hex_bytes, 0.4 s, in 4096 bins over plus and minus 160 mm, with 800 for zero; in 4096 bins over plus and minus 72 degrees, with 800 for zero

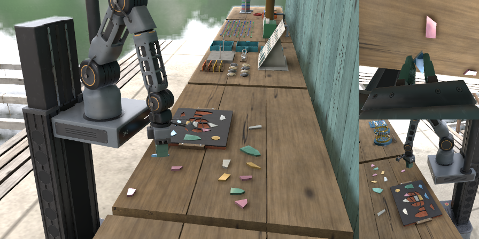R -72 627 1235, -1 100 -1, 17 0 -99, 20. Base. Camera 1506, -1 38 92, 100 2 0

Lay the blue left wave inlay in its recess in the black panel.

A7634E7FE803801A9DDCA800800800
